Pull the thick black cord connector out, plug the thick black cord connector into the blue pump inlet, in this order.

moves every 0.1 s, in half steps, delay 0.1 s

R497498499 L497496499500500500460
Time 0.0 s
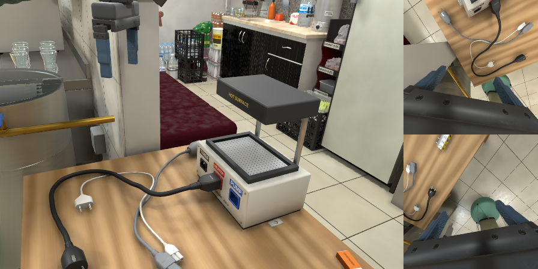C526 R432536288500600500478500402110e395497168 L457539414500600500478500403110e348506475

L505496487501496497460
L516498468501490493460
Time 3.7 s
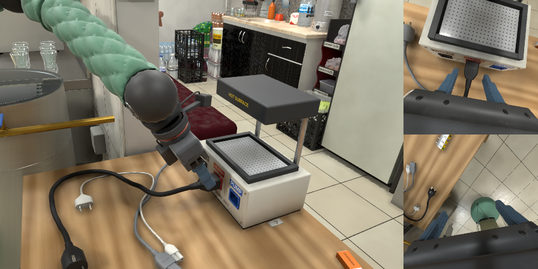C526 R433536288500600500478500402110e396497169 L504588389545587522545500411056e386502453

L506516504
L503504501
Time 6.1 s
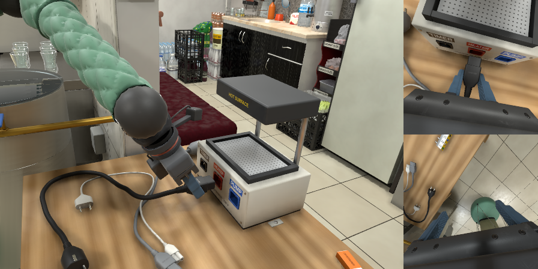C526 R432536288500600500478500402110e395497169 L500594387545587523545500411032e385504454

L495492498
hold
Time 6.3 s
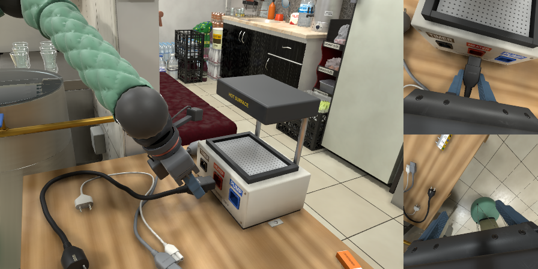C526 R433536288500600500478500402110e396497169 L500593387545587523545500411032e385504454

hold
hold
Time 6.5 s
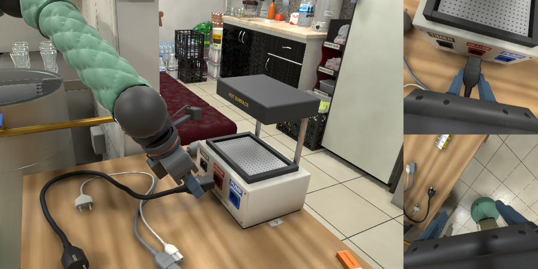C526 R432536288500600500478500402110e395497169 L500593387545586523545500411032e385504454

L506496484e527496478
L513496467e542490464
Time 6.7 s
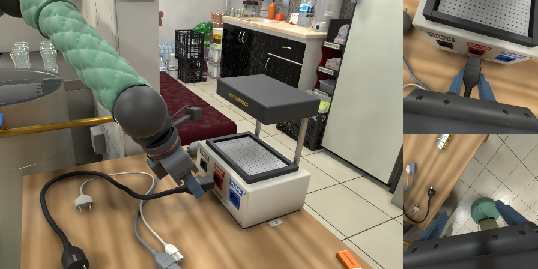C526 R432536288500600500478500402110e396497169 L500593386545587523545500411032e385504454

L523494451
L527494442
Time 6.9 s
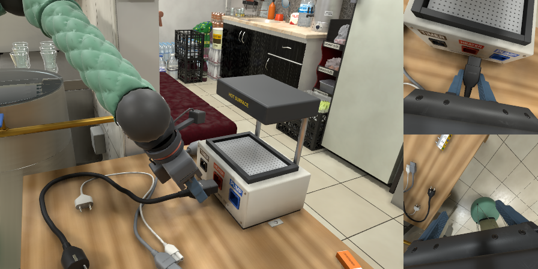C526 R432536288500600500478500402110e395497169 L502594382545587523545500411032e388503452

L526494449
L521496465
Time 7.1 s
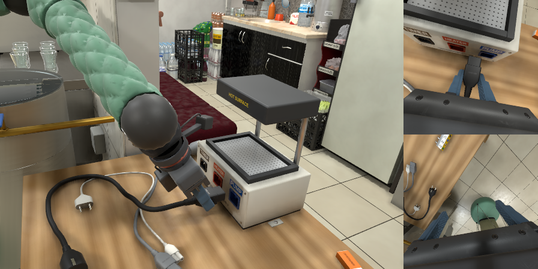C526 R433536288500600500478500402110e395497169 L505593376544587523545500411032e393502447

L515494480
L508494489
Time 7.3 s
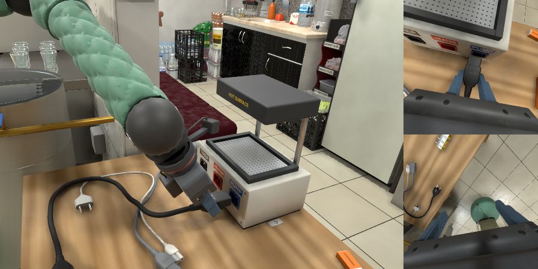C526 R433536288500600500478500402110e396497169 L508593373544587523545500411032e397502444

hold
L499496498
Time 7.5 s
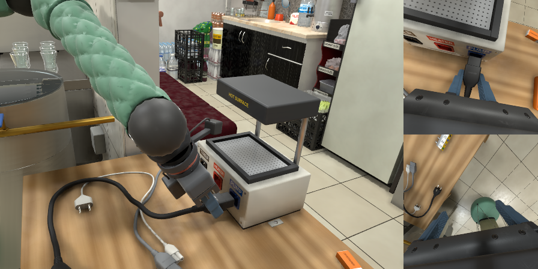C526 R432536288500600500478500402110e396497169 L509593372545587523545500411032e398502443

hold
L499496498500498500500
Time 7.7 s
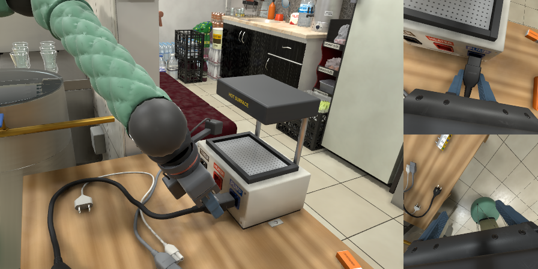C526 R432536288500600500478500402110e396497169 L509593372545587523545500411032e398502443

hold
hold
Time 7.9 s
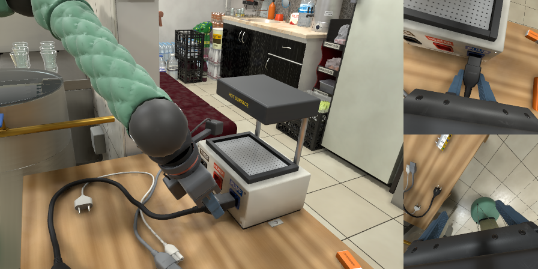C526 R432536288500600500478500402110e395497169 L509593372544587523546500411032e398502442

hold
L501496502
L504496505501500497500
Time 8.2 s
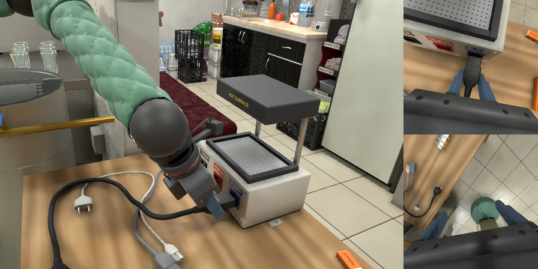C526 R432536288500600500478500402110e396497169 L509593372544587523546500411032e398502442

L506496504
L509496505e516498483
